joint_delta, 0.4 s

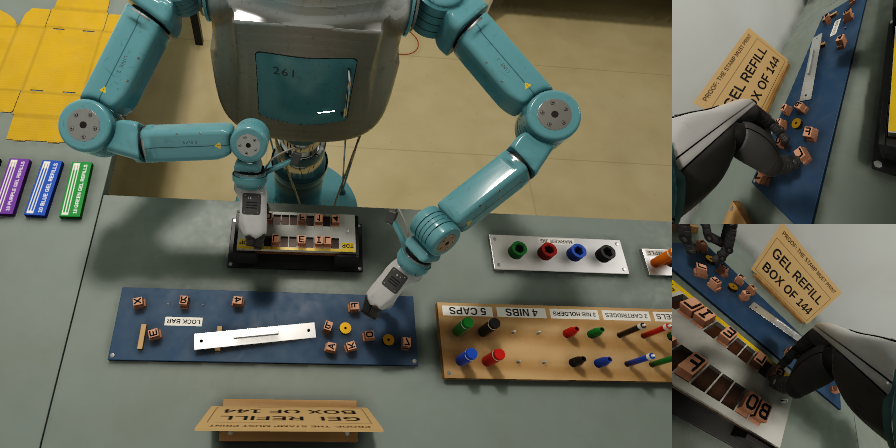R joints 67 32 -86 127 25 -96 90, 418 -84 82, 0 0 -100, 100 -2 0, 5, tips 15 32 124, 16 60 125, 7 44 63. L joints 88 45 -105 96 64 -35 27, 543 162 56, 0 0 -100, -79 62 0, 15, tips 15 -26 125, 15 -68 125, 6 -44 74. Torso joints 309. Base. Camera 860 -15 1017, -46 9 -89, 0 100 10

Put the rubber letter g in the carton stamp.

R498500499498498502500495t500501500i500499500m500500500 L488494500491489508504499t500500499i499500500m500501500
